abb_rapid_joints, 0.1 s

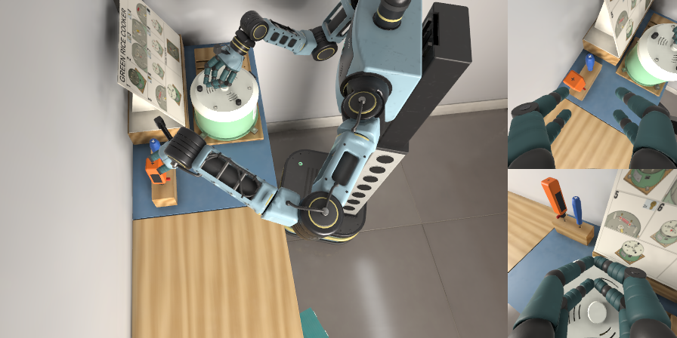R joints 17 -1 -29 113 20 -81 79, 502 47 1011, 50 55 -67, 74 -67 0, 0, tips 19 -4 131, 19 9 131, -19 9 131, -19 -4 130. L joints 72 79 -61 100 100 -73 68, 522 358 1102, 37 -33 -87, -66 -75 0, 63, tips 19 39 131, 19 -40 131, -19 -39 131, -19 40 131. Torso joints 757. Base. Camera 242 768 1971, 7 -42 -90, -98 -20 2
T_ROB_R: MoveAbsJ [17.4,-1.2,-29.2,112.9,19.7,-81.0,78.9], vmax, fine, tool0;
T_ROB_R: g_MoveTo 0.0;
T_ROB_R: Set_thumb [18.6,-4.2,130.7];
T_ROB_R: Set_index [18.6,8.8,130.6];
T_ROB_R: Set_middle [-18.6,8.8,130.7];
T_ROB_R: Set_ring [-18.6,-4.3,129.7];
T_ROB_L: MoveAbsJ [71.8,79.3,-61.1,99.6,99.6,-73.5,67.6], vmax, fine, tool0;
T_ROB_L: g_MoveTo 62.7;
T_ROB_L: Set_thumb [18.7,39.2,131.2];
T_ROB_L: Set_index [18.6,-39.7,130.6];
T_ROB_L: Set_middle [-18.6,-39.4,130.8];
T_ROB_L: Set_ring [-18.6,39.7,130.8];
Set_torso [757.5];
Set_base [0.0,0.0,0.0];

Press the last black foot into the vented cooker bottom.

T_ROB_R: MoveAbsJ [12.6,2.7,-32.1,121.4,26.8,-83.9,74.4], vmax, fine, tool0;
T_ROB_R: g_MoveTo 0.2;
T_ROB_R: Set_thumb [18.6,-2.2,129.9];
T_ROB_R: Set_index [18.6,5.5,129.6];
T_ROB_R: Set_middle [-18.6,4.8,128.7];
T_ROB_R: Set_ring [-18.6,-1.1,129.0];
T_ROB_L: MoveAbsJ [71.8,79.1,-61.1,99.4,99.6,-73.6,67.6], vmax, fine, tool0;
T_ROB_L: g_MoveTo 62.5;
T_ROB_L: Set_index [18.6,-39.4,130.6];
T_ROB_L: Set_middle [-18.6,-39.5,130.7];
T_ROB_L: Set_ring [-18.6,40.1,131.2];
Set_base [-0.2,0.1,0.0];
